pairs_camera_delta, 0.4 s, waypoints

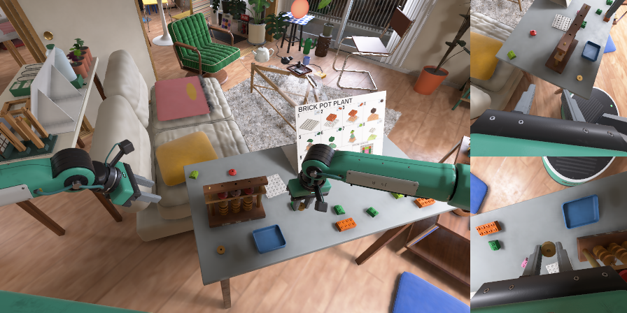R 210 155 733, 0 68 73, -98 14 -13, 26. L -232 97 644, 49 33 81, 52 63 -57, 49. Base. Head 7 47. Camera 1550, 0 -68 -73

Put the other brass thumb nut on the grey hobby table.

R: position x=+35 y=+74 z=+50 rotation rx=-0.2 ry=+5.1 rz=+5.5 grip=-26 | L: position x=+0 y=+0 z=+0 | base forward=+0 left=+0 turn_left=+0.0 | head pan=-0.1 tilt=+0.0
